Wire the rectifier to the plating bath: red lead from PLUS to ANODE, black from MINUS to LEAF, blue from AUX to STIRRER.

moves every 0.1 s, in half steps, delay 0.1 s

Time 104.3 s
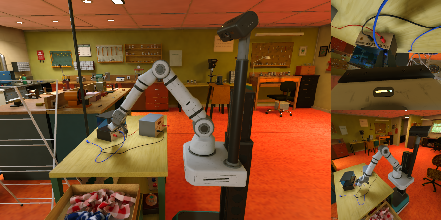C517 R409625547462565566439536429010e494518502

R557526595515484489500
R555528596516484491500
R550530594516484491500
R539530585514486492500
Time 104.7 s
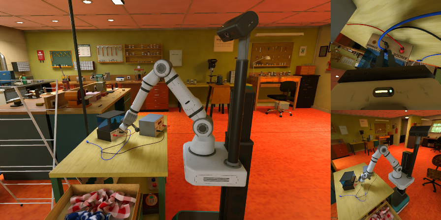C517 R421630565459561567451548427010e496518512

R528530575512488492500
R514532560509490496500
R506530548505494498500
R496526530504496498500
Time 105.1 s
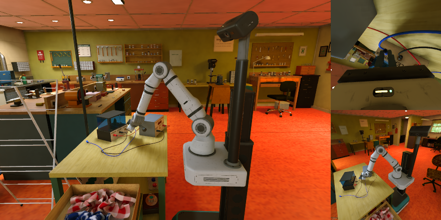C517 R427636581455558568460556427010e495522522

R490520518
R489514509
R492508506
hold
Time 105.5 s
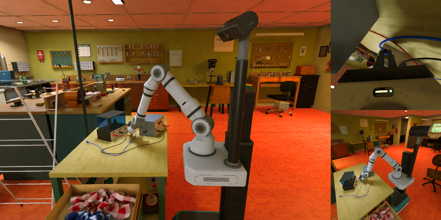C517 R426641585455557568462557427010e492526526

hold
R500500500
hold
R500500500
R498498501
R496496502
R493496503
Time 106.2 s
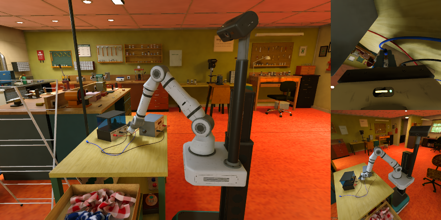C517 R425641586455557568462557427010e491526526

R493496503
R493496503502498499500
R493494503
R493494503
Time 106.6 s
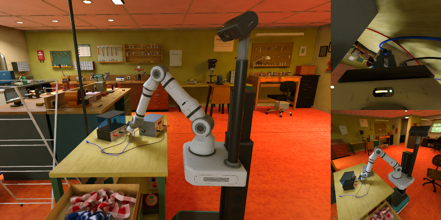C517 R423640587455557568462557427010e491526526

R491496504
R491498504
R491500504
R491500504
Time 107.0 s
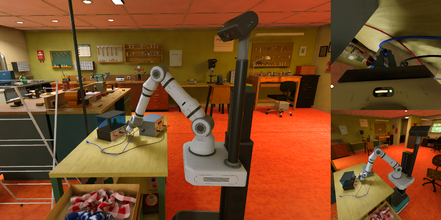C517 R422640587454557569463558427010e491527526

R489500505
R491500504
hold
R496500502
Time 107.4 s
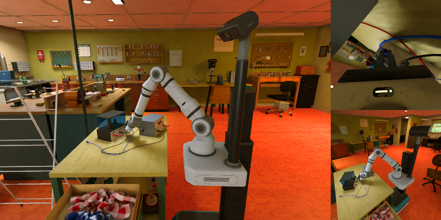C517 R420640588455557569463558427010e490527527

hold
hold
R493500503
R488502508
R481504511
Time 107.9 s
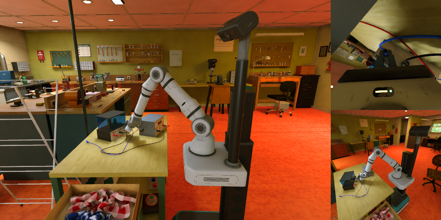C517 R420640588455557569463558427010e490528527

R478504514501496502500
R480506514
hold
hold
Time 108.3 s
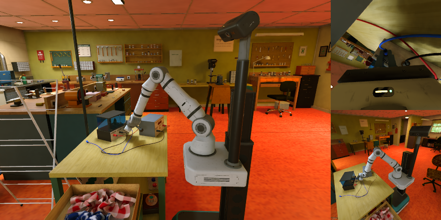C517 R418640589454557568463558427010e489528528

R493502503500500500500
R499498498
R501498497500500500500
hold
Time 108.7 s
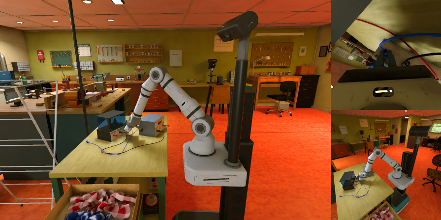C517 R418640589455557569463558427010e490528527

hold
R502498499500500500518
R500498500
hold
R500500500
hold
